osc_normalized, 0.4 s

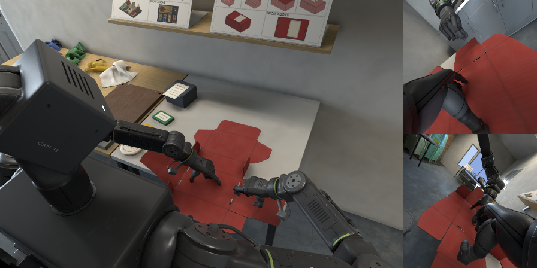R 409 -164 55, 1 29 -96, 0 96 29, 28, tips 13 11 91, 13 67 92, 5 37 63, -8 34 56, -18 33 50. L 447 2 10, 0 0 -100, -29 96 0, 64, tips 13 13 102, 13 -90 103, 5 -36 62, -8 -34 56, -18 -33 50. Base. Camera -62 -314 817, 62 38 -69, 46 -89 -8

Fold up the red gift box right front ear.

[-0.128, 0.141, -0.285, 0.075, -0.013, -0.002, 0.30, 0.000, 0.000, 0.000, 0.000, 0.000, 0.000, 0.000, 0.000, 0.000, 0.000, 0.000, 0.000, 0.000, 0.000, 0.000, -0.002, -0.002, 0.001, 0.000, 0.000, 0.000, -0.20, 0.000, 0.000, 0.000, -0.002, 0.041, 0.011, 0.000, 0.000, 0.000, 0.000, 0.000, 0.000, 0.000, 0.000, 0.000, 0.000, 0.000, 0.000]
